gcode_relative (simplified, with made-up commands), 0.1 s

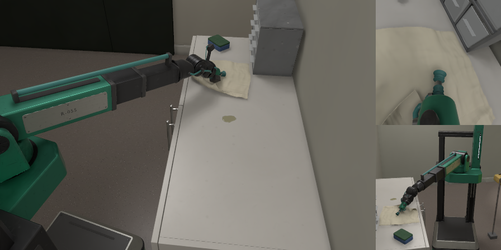R 773 -433 851, 70 -41 -59, -1 -82 57, 40. Camera -308 -678 1617, 67 25 -69, 35 -94 -1

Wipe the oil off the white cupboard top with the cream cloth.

G91 G1 X-19.2 Y-6.2 Z0.6 A0.1 B0.5 C-1.1 S40.0
